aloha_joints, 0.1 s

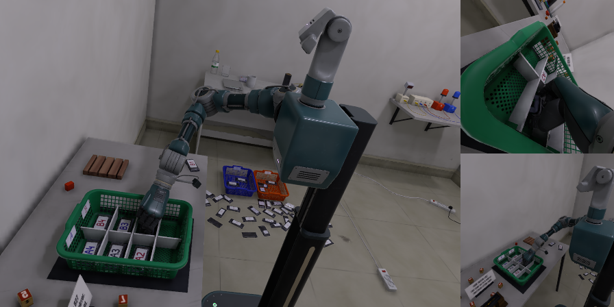R joints 68 35 -104 106 52 -29 -10, 456 52 28, 31 4 -95, -1 100 4, 25, tips 15 18 124, 15 74 126, 7 43 72, -10 41 64, -22 39 59. Torso joints 765. Base. Camera 371 823 784, -13 -86 -49, -98 4 21
[1.187, 0.612, -1.822, 1.843, 0.904, -0.498, -0.177, 0.26, 0.015, 0.018, 0.124, 0.015, 0.074, 0.126, 0.007, 0.043, 0.072, -0.010, 0.041, 0.064, -0.022, 0.039, 0.059, 0.765, 0.000, 0.000, 0.000]

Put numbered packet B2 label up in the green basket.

[1.186, 0.613, -1.821, 1.843, 0.903, -0.498, -0.176, 0.23, 0.015, 0.020, 0.124, 0.015, 0.071, 0.125, 0.007, 0.043, 0.073, -0.010, 0.041, 0.064, -0.021, 0.039, 0.059, 0.765, 0.000, 0.000, 0.000]
